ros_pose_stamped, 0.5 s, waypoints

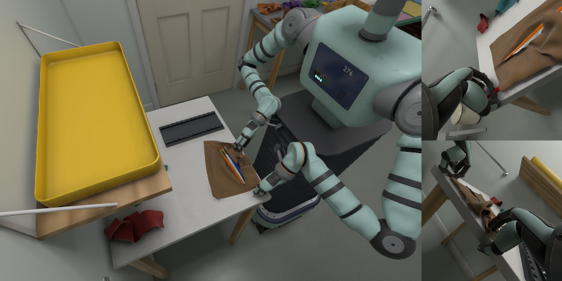R 345 -53 4, 40 15 -91, 85 31 42, 40, tips 13 13 104, 18 65 105, 4 65 105. L 367 143 -3, 0 0 -100, -98 -21 0, 0, tips 16 -31 89, 18 -45 91, 5 -38 53. Base. Camera 676 337 709, -26 -53 -80, -91 40 3
right_pose: {position: {x: 0.3453, y: -0.0533, z: 0.0038}, orientation: {x: 0.558, y: 0.801, z: 0.178, w: 0.123}}
right_gripper: {position: 0.0397}
right_thumb: {thumb_x: 0.0128, thumb_y: 0.0130, thumb_z: 0.1045}
right_index: {index_x: 0.0181, index_y: 0.0653, index_z: 0.1053}
right_middle: {middle_x: 0.0037, middle_y: 0.0654, middle_z: 0.1049}
left_pose: {position: {x: 0.3671, y: 0.1426, z: -0.0031}, orientation: {x: 0.779, y: -0.627, z: 0.000, w: 0.001}}
left_gripper: {position: 0.0000}
left_thumb: {thumb_x: 0.0159, thumb_y: -0.0310, thumb_z: 0.0895}
left_index: {index_x: 0.0176, index_y: -0.0447, index_z: 0.0907}
left_middle: {middle_x: 0.0054, middle_y: -0.0377, middle_z: 0.0531}
base: {forward: 0.0000, left: 0.0000, turn_left: 0.000}

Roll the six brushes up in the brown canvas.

right_pose: {position: {x: 0.3460, y: -0.0527, z: 0.0021}, orientation: {x: 0.558, y: 0.802, z: 0.177, w: 0.122}}
right_gripper: {position: 0.0396}
right_thumb: {thumb_x: 0.0128, thumb_y: 0.0129, thumb_z: 0.1045}
left_pose: {position: {x: 0.3672, y: 0.1425, z: -0.0032}, orientation: {x: 0.779, y: -0.627, z: 0.000, w: 0.001}}
left_thumb: {thumb_x: 0.0185, thumb_y: -0.0389, thumb_z: 0.0858}
left_index: {index_x: 0.0175, index_y: -0.0362, index_z: 0.0848}
left_middle: {middle_x: 0.0054, middle_y: -0.0373, middle_z: 0.0534}
base: {forward: -0.0001, left: 0.0000, turn_left: 0.000}
